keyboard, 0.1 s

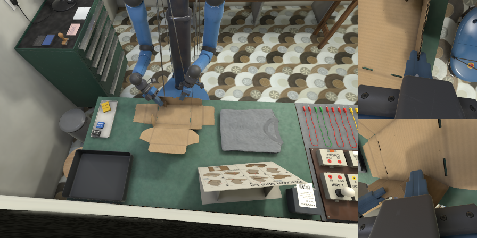R -176 1038 627, 60 71 -37, -75 66 7, 0. L -40 1025 657, -36 92 -18, 7 22 97, 3. Base. Camera 1088, -5 90 44, 100 6 0

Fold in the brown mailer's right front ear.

L> x3
